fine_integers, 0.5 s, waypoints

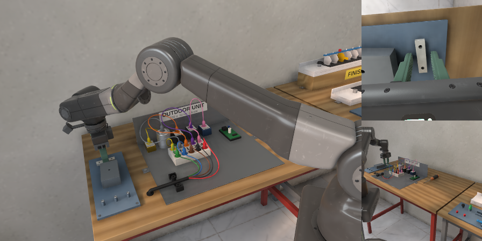R 800 -71 803, 0 -1 -100, 75 -67 1, 32. Base. Camera 168 496 1333, 43 -78 -46, -89 -44 -10
79974,-7050,80256,28613,12816,-15,3161,0,0,0

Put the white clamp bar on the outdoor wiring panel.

79974,-7050,80256,28647,12986,126,0,65,14,7
